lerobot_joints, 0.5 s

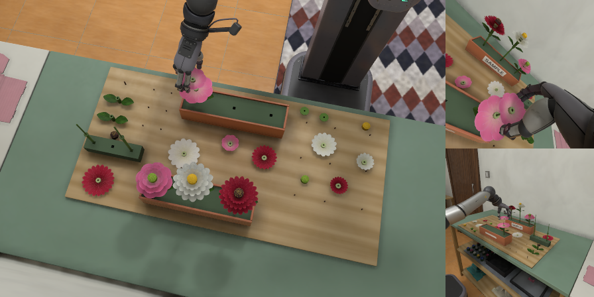R joints 146 112 54 111 -113 -75 18, 429 -455 987, 1 0 -100, 97 -26 1, 58, tips 12 4 105, 19 75 106, 5 75 105, -9 35 50. Torso joints 766. Base. Camera 885 -263 1859, -31 -8 -95, -22 98 -1
{"j1.pos": 145.7, "j2.pos": 112.4, "j3.pos": 54.0, "j4.pos": 111.4, "j5.pos": -113.1, "j6.pos": -75.4, "j7.pos": 17.5, "grip.pos": 72, "thumb_x.pos": 12.1, "thumb_y.pos": 4.5, "thumb_z.pos": 104.8, "index_x.pos": 19.4, "index_y.pos": 75.4, "index_z.pos": 105.5, "middle_x.pos": 5.2, "middle_y.pos": 75.4, "middle_z.pos": 105.3, "ring_x.pos": -8.6, "ring_y.pos": 34.5, "ring_z.pos": 50.5, "t1.pos": 766.2, "forward.pos": 0.0, "left.pos": 0.0, "turn_left.pos": 0.0}

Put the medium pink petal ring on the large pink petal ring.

{"j1.pos": 143.8, "j2.pos": 114.2, "j3.pos": 52.5, "j4.pos": 112.7, "j5.pos": -114.9, "j6.pos": -72.6, "j7.pos": 18.2, "grip.pos": 54, "thumb_x.pos": 12.1, "thumb_y.pos": 7.2, "thumb_z.pos": 104.9, "index_x.pos": 19.8, "index_y.pos": 74.4, "index_z.pos": 105.4, "middle_x.pos": 5.2, "middle_y.pos": 74.0, "middle_z.pos": 105.2, "ring_x.pos": -8.6, "ring_y.pos": 34.5, "ring_z.pos": 50.4, "t1.pos": 766.2, "forward.pos": 0.0, "left.pos": 0.0, "turn_left.pos": 0.0}
